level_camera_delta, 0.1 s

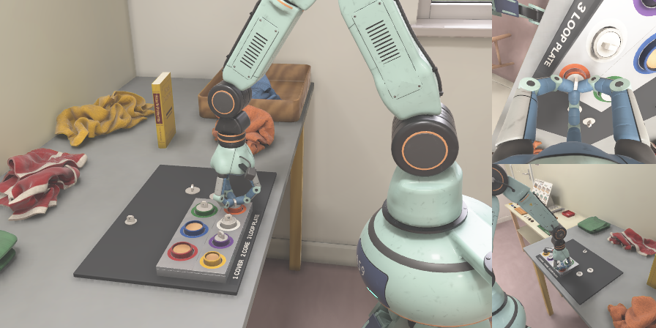R -43 592 1018, 0 100 0, -100 0 8, 2, tips 0 -9 132, 8 8 133, -6 4 132. Base. Camera 633, -1 44 90, 100 3 0

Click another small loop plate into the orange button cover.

R500501500500500500512t500493500i506503500m493504500 B500500500
